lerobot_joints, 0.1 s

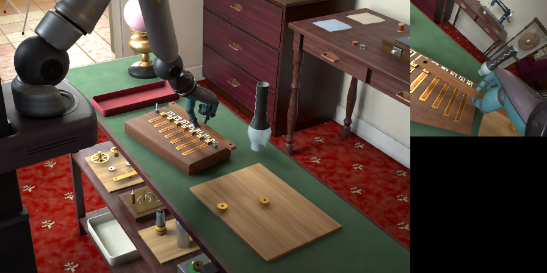R joints -2 46 3 121 9 -23 -7, 507 42 127, 0 0 -100, 100 2 0, 5, tips 15 33 123, 16 60 125, 6 45 63, -10 42 56, -22 41 51. Torso joints 814. Base. Camera -311 -1161 940, 49 71 -51, 83 -56 2
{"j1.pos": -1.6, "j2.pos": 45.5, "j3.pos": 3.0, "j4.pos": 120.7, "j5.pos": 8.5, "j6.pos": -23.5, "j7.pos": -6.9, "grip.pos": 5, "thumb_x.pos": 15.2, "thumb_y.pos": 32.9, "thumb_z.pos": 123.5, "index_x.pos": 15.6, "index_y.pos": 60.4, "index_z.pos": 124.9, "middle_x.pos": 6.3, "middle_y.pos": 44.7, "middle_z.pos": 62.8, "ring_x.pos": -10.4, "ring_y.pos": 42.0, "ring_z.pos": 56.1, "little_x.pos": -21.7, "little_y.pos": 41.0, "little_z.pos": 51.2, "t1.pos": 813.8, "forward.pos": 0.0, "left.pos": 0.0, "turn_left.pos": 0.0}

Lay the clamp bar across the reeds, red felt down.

{"j1.pos": -13.5, "j2.pos": 48.1, "j3.pos": 1.6, "j4.pos": 115.7, "j5.pos": 18.1, "j6.pos": -21.4, "j7.pos": -10.4, "grip.pos": 0, "thumb_x.pos": 17.0, "thumb_y.pos": 48.9, "thumb_z.pos": 118.1, "index_x.pos": 18.0, "index_y.pos": 44.5, "index_z.pos": 118.9, "middle_x.pos": 6.3, "middle_y.pos": 44.8, "middle_z.pos": 62.7, "ring_x.pos": -10.7, "ring_y.pos": 42.2, "ring_z.pos": 55.6, "little_x.pos": -21.1, "little_y.pos": 40.7, "little_z.pos": 51.3, "t1.pos": 814.2, "forward.pos": -0.1, "left.pos": 0.1, "turn_left.pos": 0.0}
